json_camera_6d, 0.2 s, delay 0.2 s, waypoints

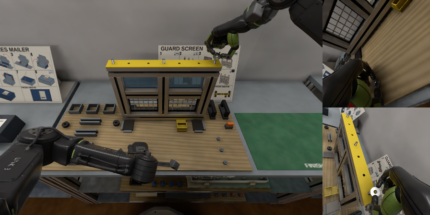R 193 -176 514, 0 66 75, -71 -53 46, 10, tips 17 29 107, 18 64 108, 6 44 67, -10 41 60, -21 40 55. L -92 220 627, -26 65 71, 10 75 -65, 11, tips 17 -29 106, 18 -65 107, 6 -44 68, -9 -40 60, -21 -39 54. Base. Head 0 49. Camera 626, 0 -66 -75
{"right": {"position": [0.193, -0.176, 0.514], "rotation": [-0.707, 0.530, -0.467, -0.707, -0.534, 0.464], "gripper": 0.010, "thumb": [0.017, 0.029, 0.107], "index": [0.018, 0.064, 0.108], "middle": [0.006, 0.044, 0.067], "ring": [-0.010, 0.041, 0.060], "little": [-0.021, 0.040, 0.055]}, "left": {"position": [-0.092, 0.220, 0.627], "rotation": [0.961, 0.098, 0.259, 0.100, 0.751, -0.653], "gripper": 0.011, "thumb": [0.017, -0.029, 0.106], "index": [0.018, -0.065, 0.107], "middle": [0.006, -0.044, 0.068], "ring": [-0.009, -0.040, 0.060], "little": [-0.021, -0.039, 0.054]}, "base": [0.000, 0.000, 0.000], "head": [0.000, 0.849]}

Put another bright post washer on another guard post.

{"right": {"position": [0.193, -0.176, 0.514], "rotation": [-0.707, 0.531, -0.467, -0.707, -0.533, 0.465], "gripper": 0.000, "thumb": [0.017, 0.032, 0.106], "index": [0.018, 0.060, 0.106], "middle": [0.006, 0.044, 0.066], "ring": [-0.010, 0.041, 0.060], "little": [-0.021, 0.040, 0.055]}, "left": {"position": [-0.093, 0.221, 0.627], "rotation": [0.960, 0.096, 0.262, 0.102, 0.752, -0.651], "gripper": 0.000, "thumb": [0.017, -0.031, 0.105], "index": [0.019, -0.061, 0.106], "middle": [0.006, -0.045, 0.065], "ring": [-0.010, -0.042, 0.058], "little": [-0.021, -0.040, 0.053]}, "base": [0.001, 0.000, -0.001], "head": [-0.001, 0.848]}
